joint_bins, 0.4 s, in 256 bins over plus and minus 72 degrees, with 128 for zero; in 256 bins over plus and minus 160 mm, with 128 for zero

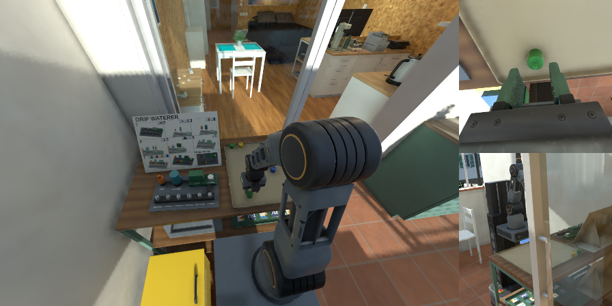R joints -3 11 138 0 31 0, 361 15 74, 1 0 -100, 5 -100 0, 40. Torso joints 486. Base. Head -7 47. Camera 19 157 693, 68 -8 -73, -12 -99 0

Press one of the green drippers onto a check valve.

128 139 129 128 117 128 107 128 128 128 128 128 128
